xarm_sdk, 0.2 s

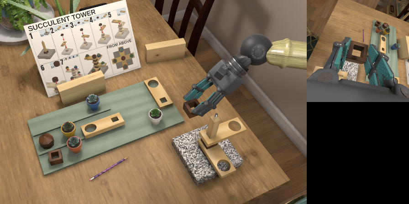R 621 -142 309, 2 73 -69, 100 -1 2, 43. Camera 94 272 1123, 56 -29 -78, -43 -90 2
arm.set_servo_cartesian([620.6, -142.1, 309.2, 178.2, -46.6, 90.6])
arm.set_gripper_position(327)

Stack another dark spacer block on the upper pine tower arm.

arm.set_servo_cartesian([599.1, -177.8, 309.7, 178.8, -46.4, 90.5])
arm.set_gripper_position(253)
